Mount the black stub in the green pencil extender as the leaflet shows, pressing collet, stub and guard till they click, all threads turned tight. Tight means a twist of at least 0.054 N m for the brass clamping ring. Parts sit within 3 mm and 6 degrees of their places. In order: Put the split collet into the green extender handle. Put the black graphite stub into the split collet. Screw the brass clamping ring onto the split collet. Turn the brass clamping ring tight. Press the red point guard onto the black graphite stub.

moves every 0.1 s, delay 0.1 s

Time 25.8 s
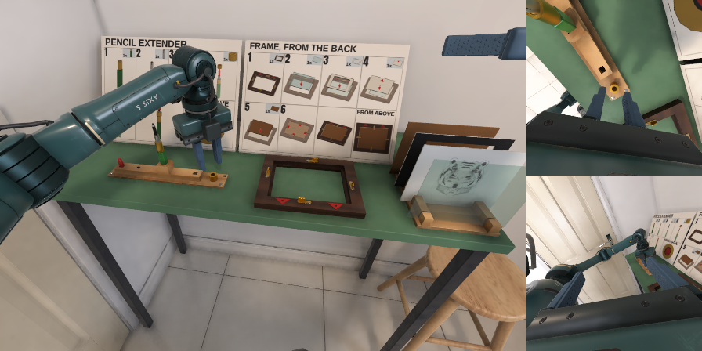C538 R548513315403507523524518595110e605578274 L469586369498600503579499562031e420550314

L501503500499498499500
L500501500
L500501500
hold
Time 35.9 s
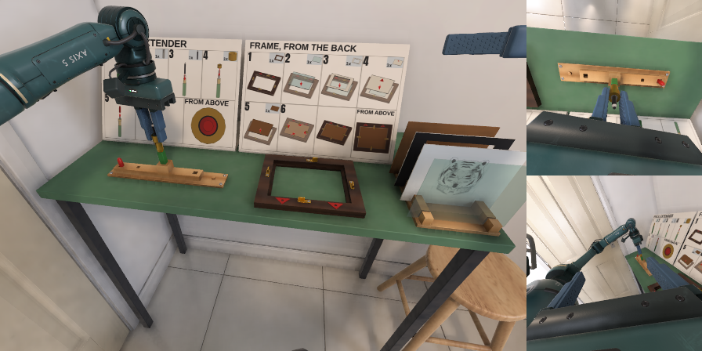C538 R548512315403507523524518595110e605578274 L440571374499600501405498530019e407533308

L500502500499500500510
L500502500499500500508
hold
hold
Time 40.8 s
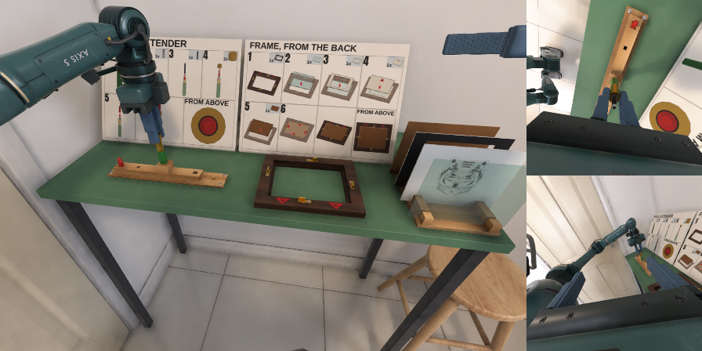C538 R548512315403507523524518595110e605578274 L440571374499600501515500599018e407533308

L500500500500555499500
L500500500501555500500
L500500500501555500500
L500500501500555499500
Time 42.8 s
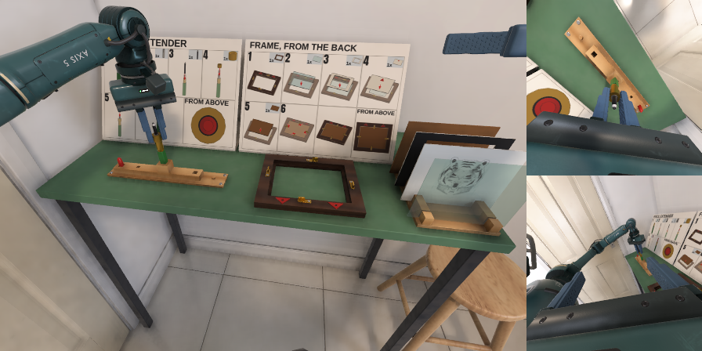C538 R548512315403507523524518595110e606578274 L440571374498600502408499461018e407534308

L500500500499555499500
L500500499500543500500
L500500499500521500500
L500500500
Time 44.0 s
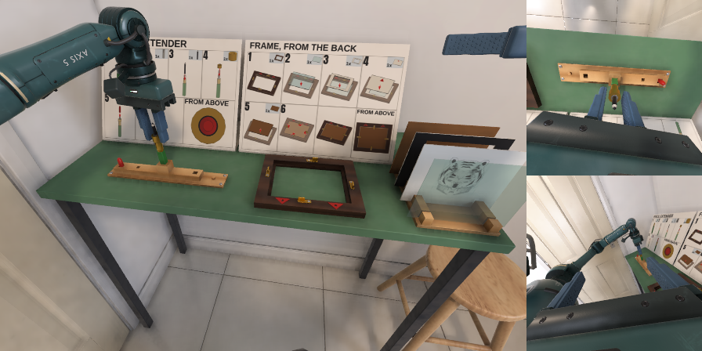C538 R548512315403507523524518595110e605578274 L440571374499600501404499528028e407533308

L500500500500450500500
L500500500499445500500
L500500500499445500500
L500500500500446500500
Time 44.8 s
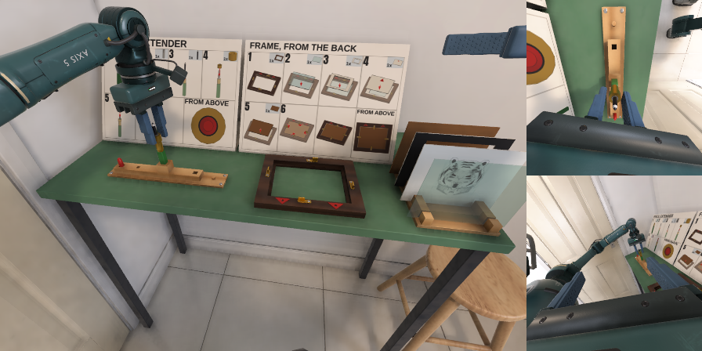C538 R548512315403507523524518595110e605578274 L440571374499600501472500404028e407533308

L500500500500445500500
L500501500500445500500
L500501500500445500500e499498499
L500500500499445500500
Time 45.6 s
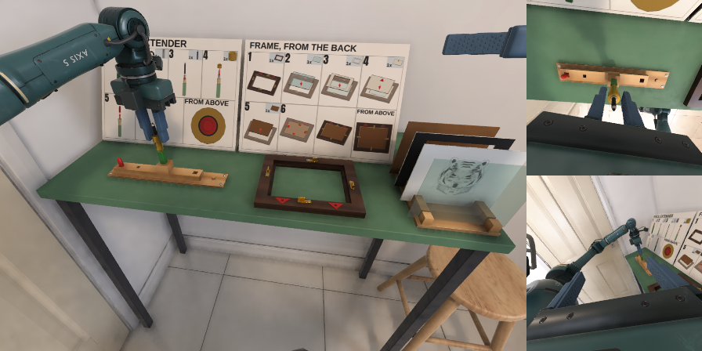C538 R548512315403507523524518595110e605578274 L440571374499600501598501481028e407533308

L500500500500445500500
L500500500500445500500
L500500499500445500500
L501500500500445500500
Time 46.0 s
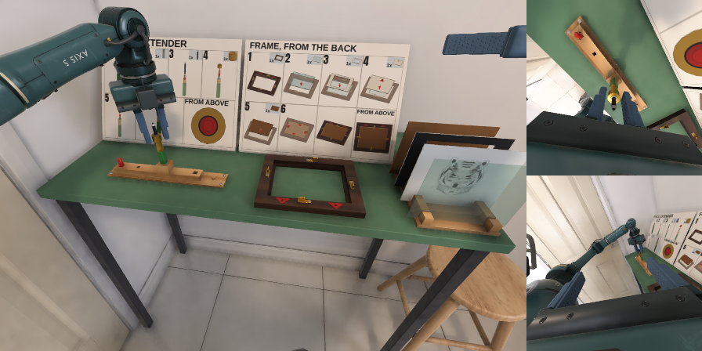C538 R548512315403507523524518595110e606578274 L440571374499600501580500560028e407533308

L500500500499445500500
L500500500499444500500e501496500
L500500500500445500500
L500499500500445500500
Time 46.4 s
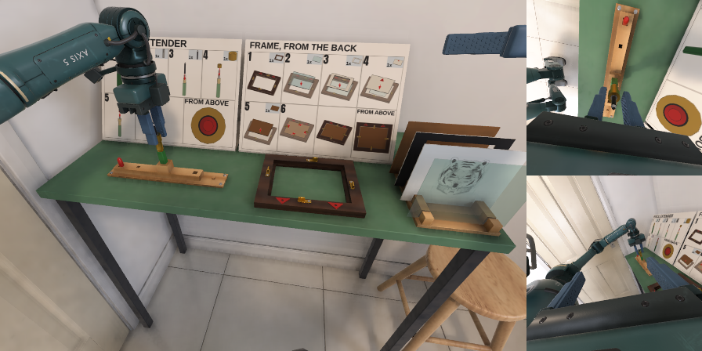C538 R548512315403507523524518595110e605578274 L440571374499600501509500600028e407533308

L500500500500445500500
L500500500499445500500
L500500500499458500500
L500500500500480500500
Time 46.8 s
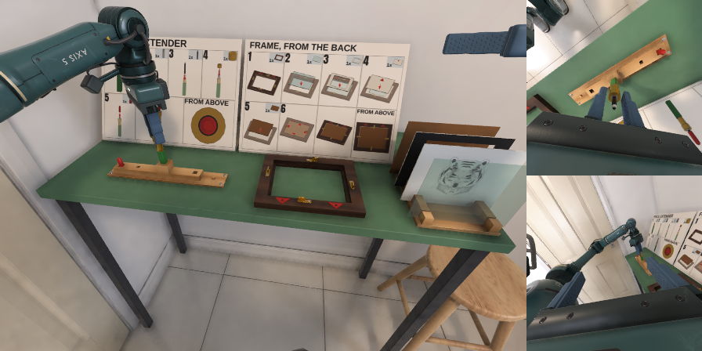C538 R548512315403507523524518595110e605578274 L440571374499600501434499575028e407532308

hold
hold
L500500500500500500472
hold
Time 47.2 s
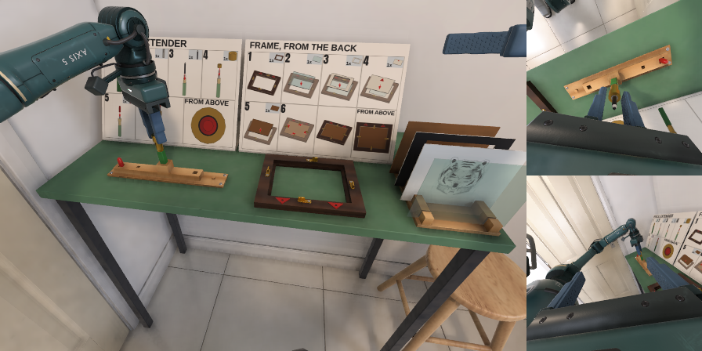C538 R548512315403507523524518595110e605578274 L440571374499600501427499568026e407533308

hold
hold
L500500500500513500500
L500500500500535500500
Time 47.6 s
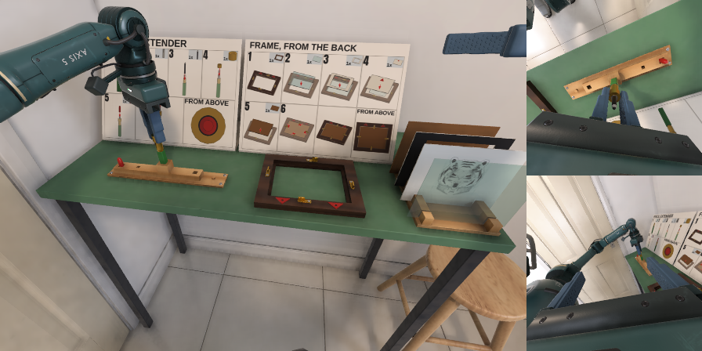C538 R548512315403507523524518595110e605578274 L440571374499600501429499570019e407533308

L500500500500550500500
L500500500500554500500
L500500500501555500500
L500500500501555500500
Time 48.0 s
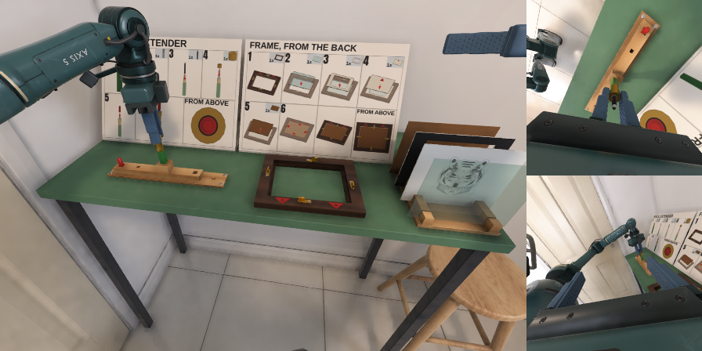C538 R548512315403507523524518595110e605578274 L440571374499600500494500600019e407533308

L500500500501555500500
L500500501500555500500
L500500501500555500500
L500500501501555499500
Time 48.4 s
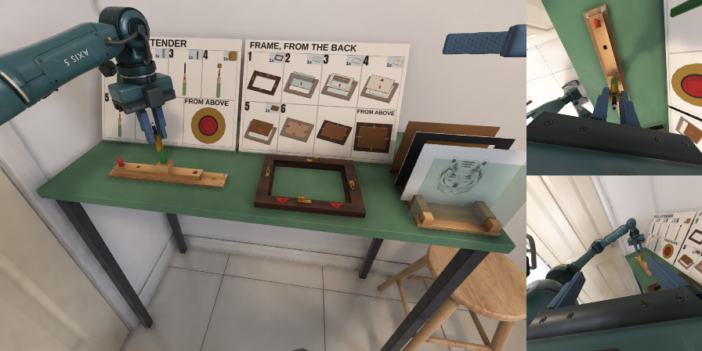C538 R548512315403507523524518595110e606578274 L440571374498600500570501572019e407533308

L500500500501555499500
L500500500501555499500
L501500501501555499500
L501500501500555499500
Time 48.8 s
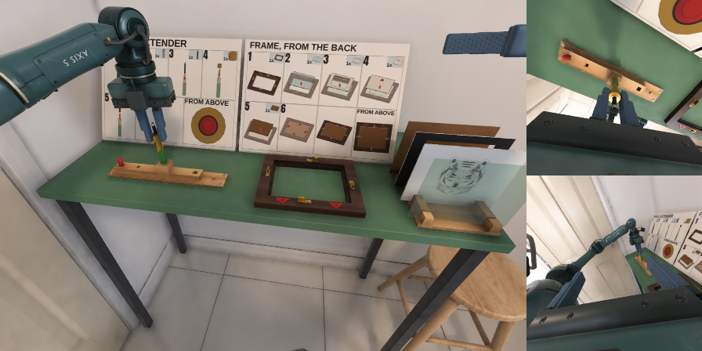C538 R548512315403507523524518595110e606578274 L440571374499600500600501496019e407533308

L501500500500555500500
L501500500501555499500e499497500
L500500500501555499500
L501500500500555499500
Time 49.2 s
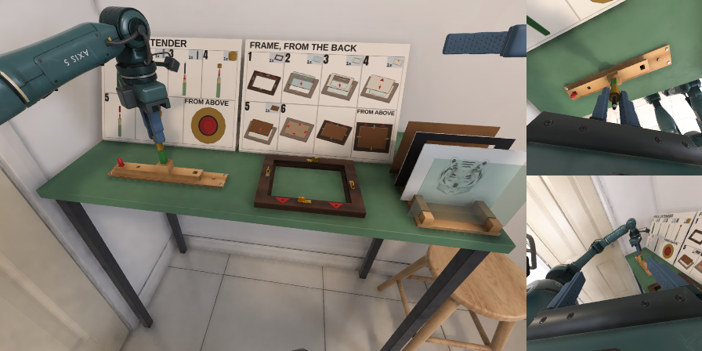C538 R548512315403507523524518595110e606578274 L440571374498600501565502424019e407533308

L501500500500555499500
L501500500500555499500
L501500500500556499500
L501500500500555499500
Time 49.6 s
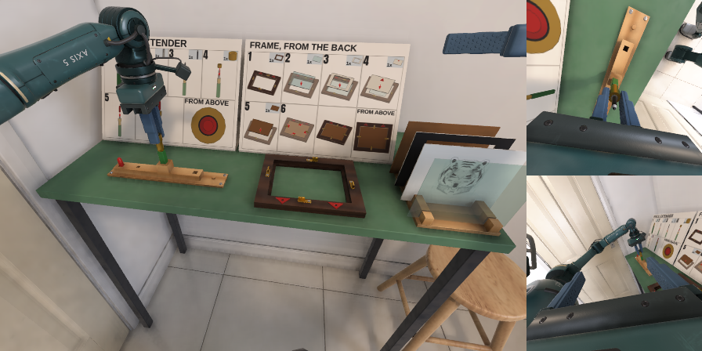C538 R548512315403507523524518595110e606578274 L440571374498600501487501401019e407533308

L501500500500555499500
L501500500500556499500
L500500500500556500500
L500500499500555500500
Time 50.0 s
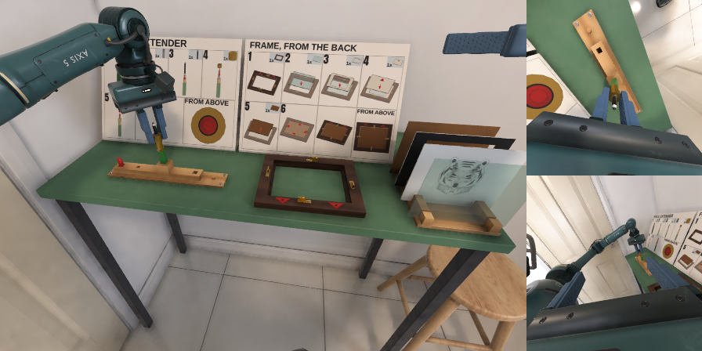C538 R548512315403507523524518595110e606578274 L440571374499600501417499443019e407533308

L500500499500555500500
L500500500500555499500
L500500500499542500500
L500500500500520500500
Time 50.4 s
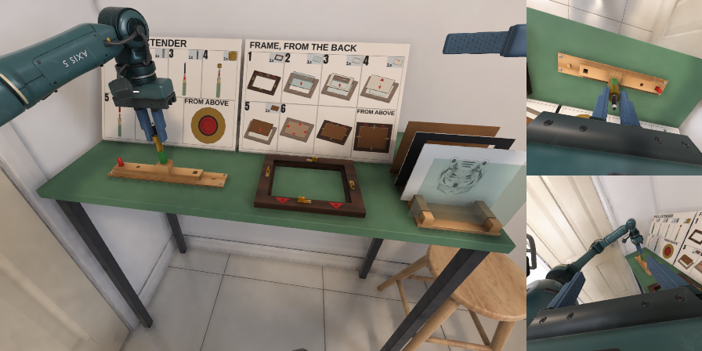C538 R548512315403507523524518595110e606578274 L440571374499600501402499521019e407534308

hold
hold
hold
L500500500499500500510
L500500500500500500508
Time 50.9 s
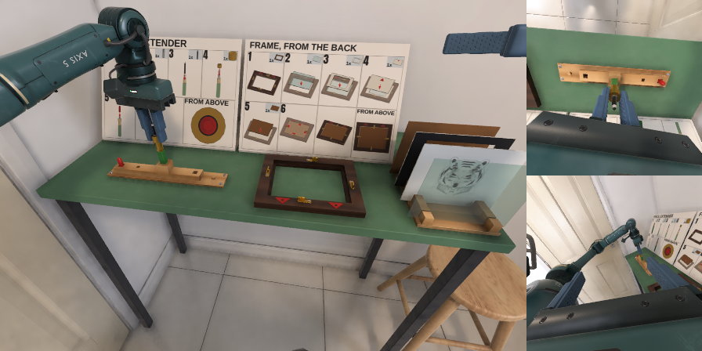C538 R548512315403507523524518595110e606578274 L440571374499600501405499530019e407534308

L500500500500500500500
L500500500
L501500500500487500500
L500500500500465500500
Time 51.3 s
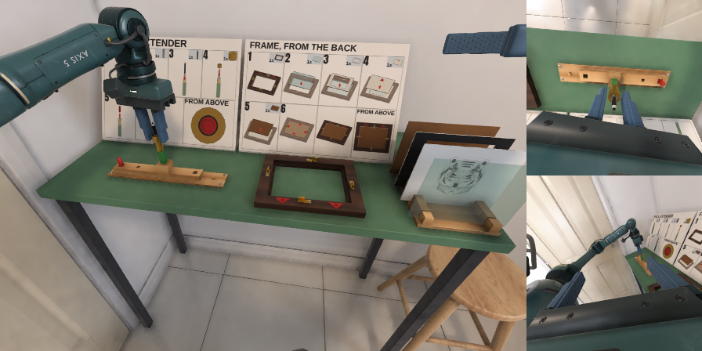C538 R548512315403507523524518595110e606578274 L440571374499600501405499530027e407534308

L500500500500450500500e499497499
L500500500500446500500
L500500500500445500500
L500500500499445500500
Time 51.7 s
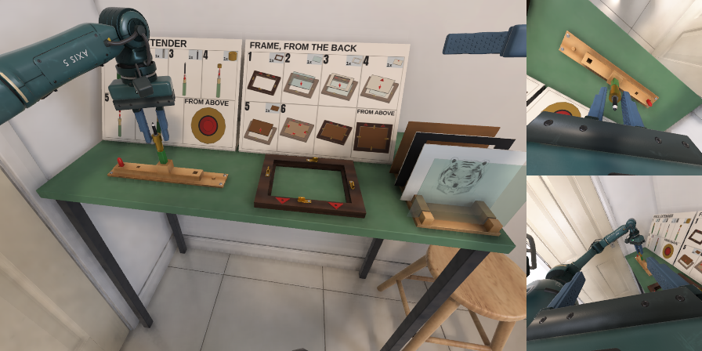C538 R548512315403507523524518595110e606578274 L440571374499600501406499466027e407533308

L500500500499445500500
L500500500500445500500
L500500500500445501500
L500500500500445500500
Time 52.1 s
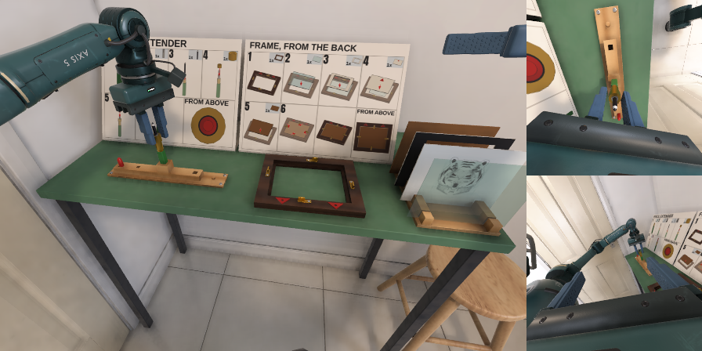C538 R548512315403507523524518595110e605578274 L440571374499600501462500408027e407533308

L500500500500445500500
L500500500500445500500
L500500500500445500500
L500500500500445500500
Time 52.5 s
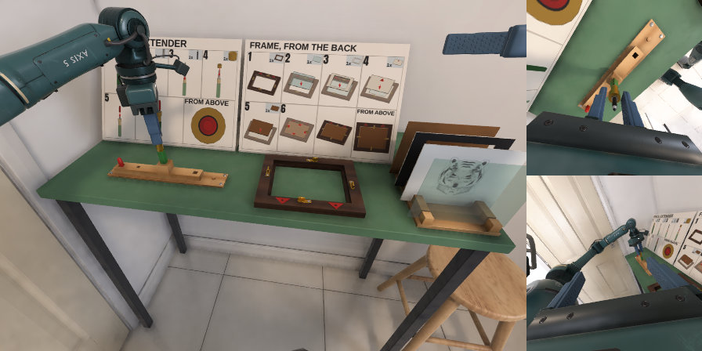C538 R548512315403507523524518595110e606578274 L440571374499600501543501410027e407533308

L500500500499445500500
L500500500499445500500
L500500500500445501500e499495498
L500500500500445501500
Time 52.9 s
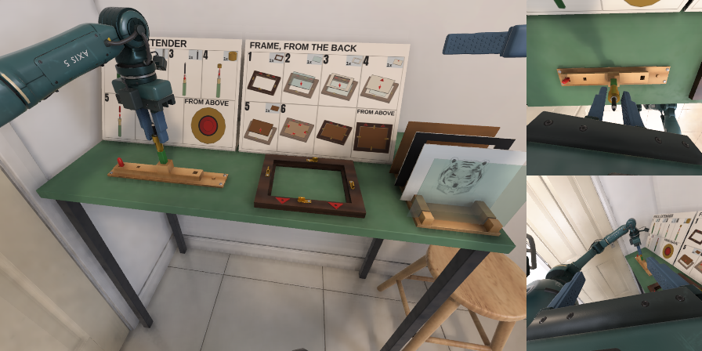C538 R548512315403507523524518595110e605578274 L440571374499600500596501471027e407534308

L500499500500445500500
L500500500500445500500
L500500500500445500500
L500500500500445500500
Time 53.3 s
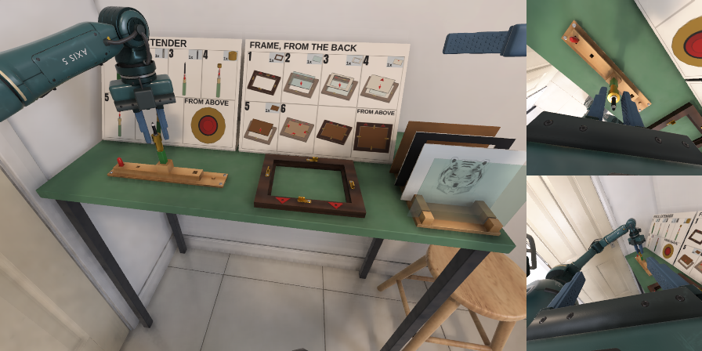C538 R548512315403507523524518595110e605578274 L440571374499600501586501551027e407532308

L500500500500445500500
L500500500499445500500
L500500500499445500500
L500500500500444500500
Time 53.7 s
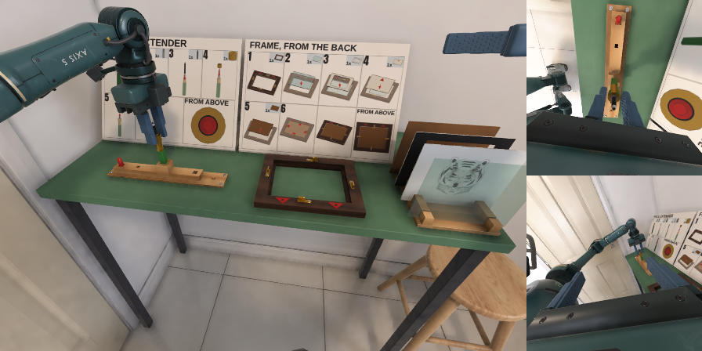C538 R548512315403507523524518595110e606578274 L440571374499600501520499598027e407532308

L500500500500445501500
L500500500499445500500
L500500500500457500500
L500500500500480500500
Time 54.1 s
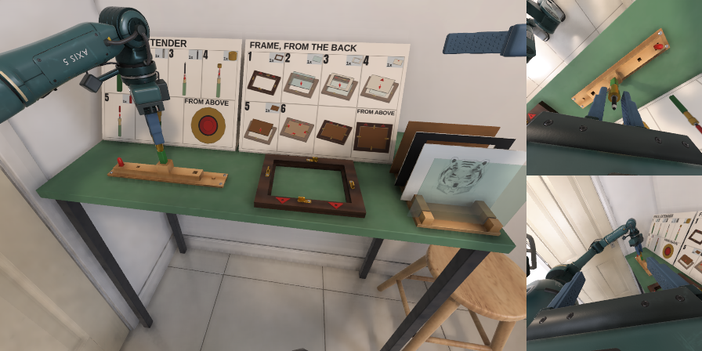C538 R548512315403507523524518595110e606578274 L440571374499600501440499580027e407533308

L500500500500495500500
hold
L500500500500500500473
hold
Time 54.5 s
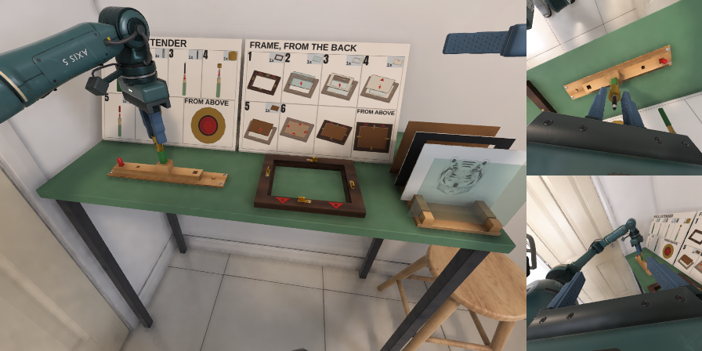C538 R548512315403507523524518595110e606578274 L440571374499600501427499568027e407533308

hold
hold
hold
hold
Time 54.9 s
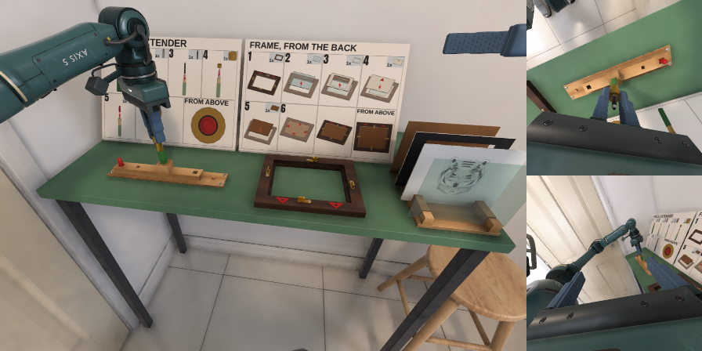C538 R548512315403507523524518595110e606578274 L440571374499600501427499568018e407533308

L500500500500512500500
L500500500500531500500
L500500500500545500500
L500500500500549500500
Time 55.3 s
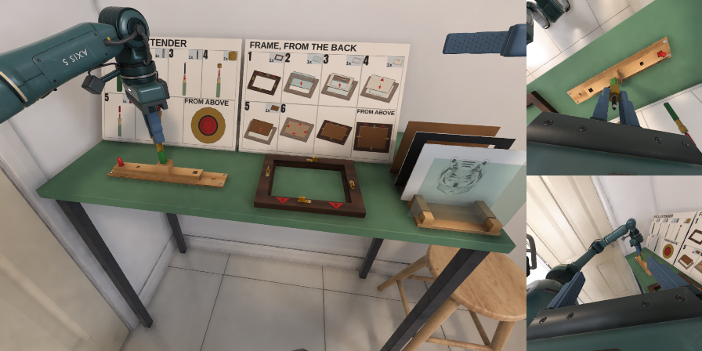C538 R548512315403507523524518595110e605578274 L440571374499600501443499582018e407533308

L500500500500549500500
L500500500500549500500
L500500500501550500500
L500500500501550500500
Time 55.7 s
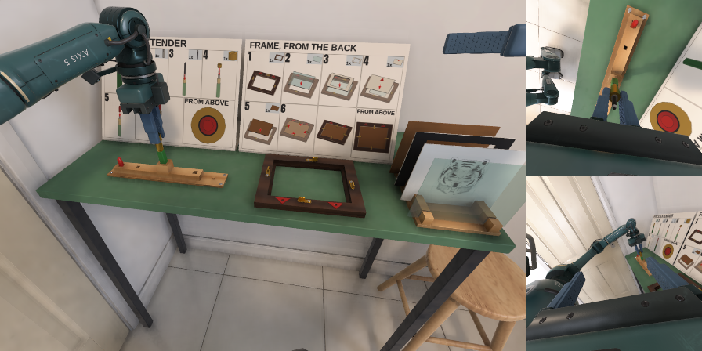C538 R548512315403507523524518595110e605578274 L440571374499600500514500599018e407533308

L500500500500549499500
L500500500500549499500
L500500500501550500500
L500500501501550500500
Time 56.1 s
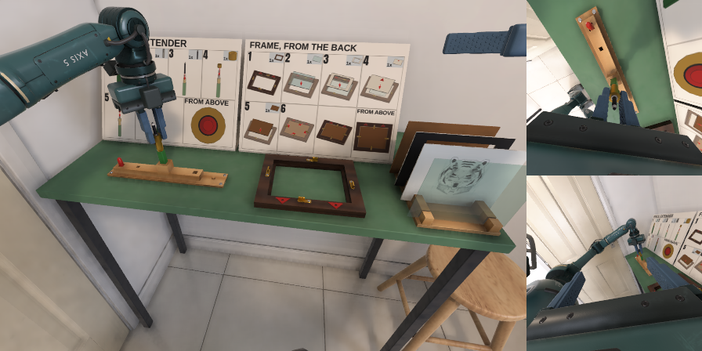C538 R548512315403507523524518595110e605578274 L440571374499600500578501563018e407533308

L500500501500549500500
L501500501500550499500
L501500500500540499500
L501500500501520500500
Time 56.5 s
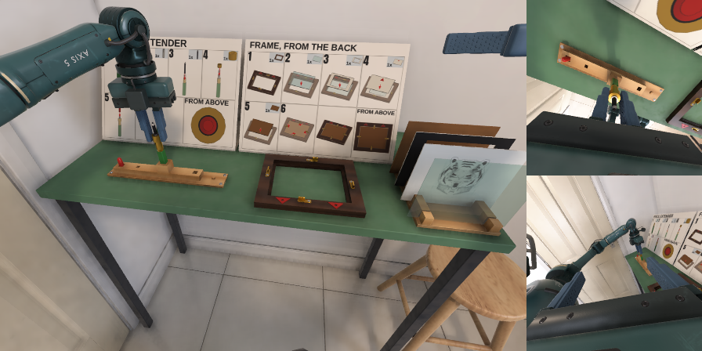C538 R548512315403507523524518595110e606578274 L440571374499600500600501494020e407533308

hold
L500500500500501500500
hold
hold
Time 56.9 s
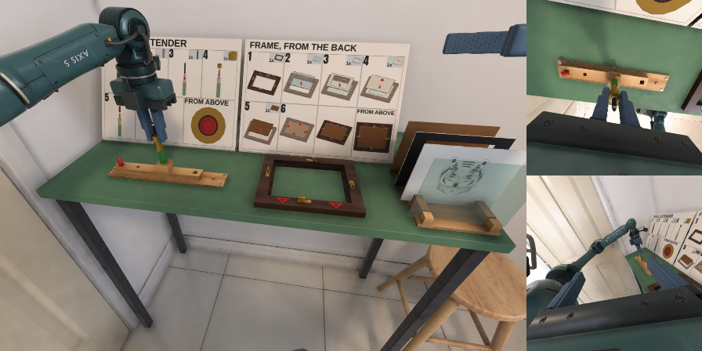C538 R548512315403507523524518595110e606578274 L440571374498600501597502477018e407533308

L500500500500516500500e500496500
L500500500500530500500
L500500500500522499500
L500500500500509499500
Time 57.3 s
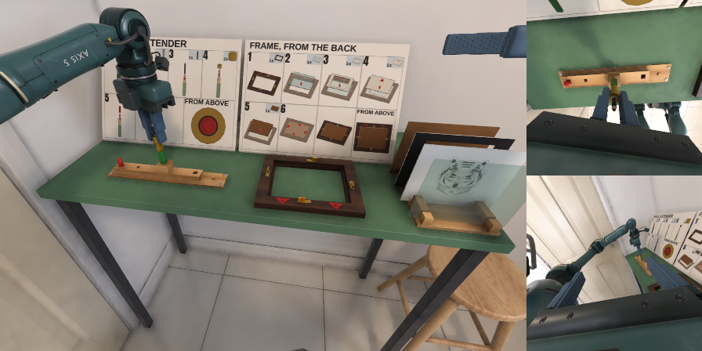C538 R548512315403507523524518595110e605578274 L440571374498600501588502453018e407533308

hold
hold
L500500500500501500516
hold
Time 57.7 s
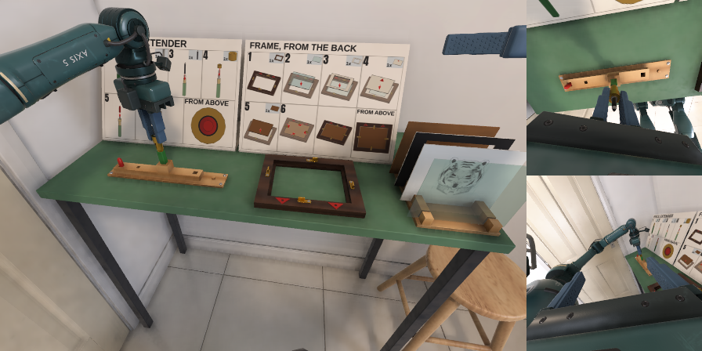C538 R548512315403507523524518595110e605578274 L440571374499600501587501451018e407533308

hold
hold
L500498500500501500497
L500487500501500500500
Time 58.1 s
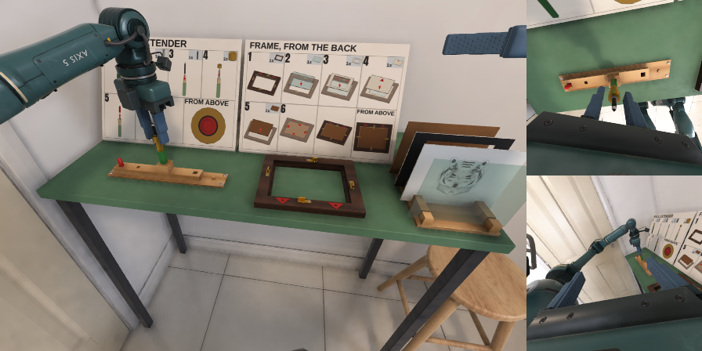C538 R548512315403507523524518595110e605578274 L440571374499600501586501450033e407533308

L499473500502498499500
L494464502506496497500
L487464504510494496500
L476480504513492496500
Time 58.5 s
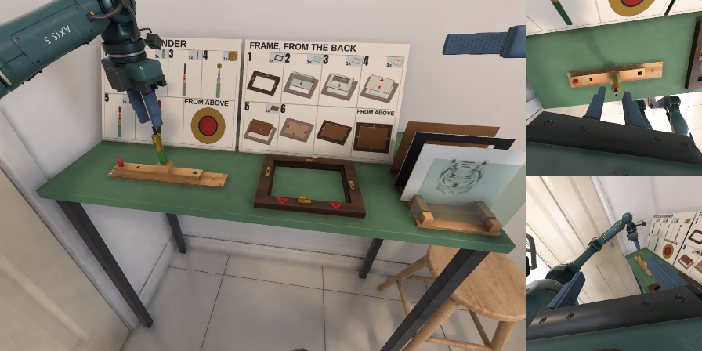C538 R548512315403507523524518595110e605578274 L438559374502600508588502453031e406529307

L468501505515491495500
L466518506515490494500
L469527506515490495500
L474531505515490495500
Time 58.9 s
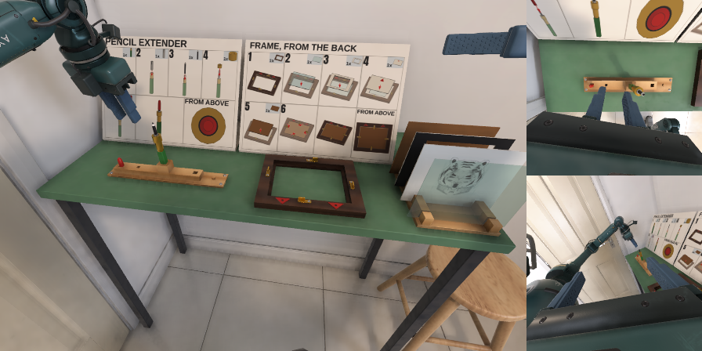C538 R548512315403507523524518595110e606578274 L425561377507595530594504467031e392532297

L475532505515491495500
L476533505515491495500
L479532504514491495500
L485526503511493496500
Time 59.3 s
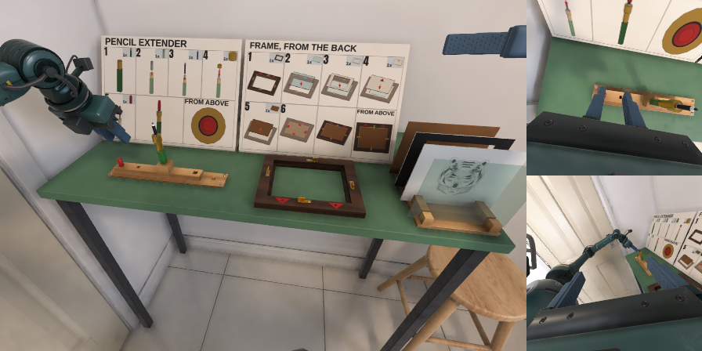C538 R548512315403507523524518595110e606578274 L415576379508585551598502481031e380541285

L491519502508495498500
L496511501504497499500
L498505500502499499500
L499502500
